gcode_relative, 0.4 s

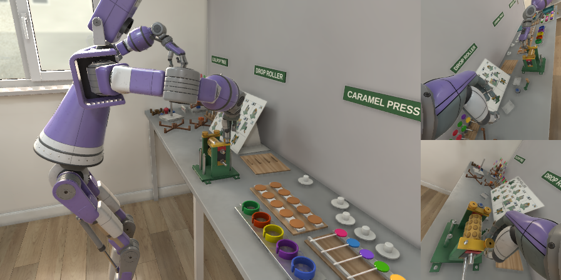R 492 -176 175, 0 -1 -100, 39 92 -1, 19, tips 14 30 124, 25 63 125, 7 64 125, -10 41 59. L 420 352 394, 0 0 -100, -77 64 0, 34, tips 15 -22 124, 24 -71 125, 6 -71 125, -10 -40 66. Base. Camera 41 -1222 592, 32 88 -35, 94 -34 1

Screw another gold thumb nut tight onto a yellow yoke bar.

T1 G91 G1 X-1.1 Y0.9 Z0.1 A0.1 B-0.1 C-29.5 S4.0
T1 M100 (ring) 0.0 0.9 -1.4
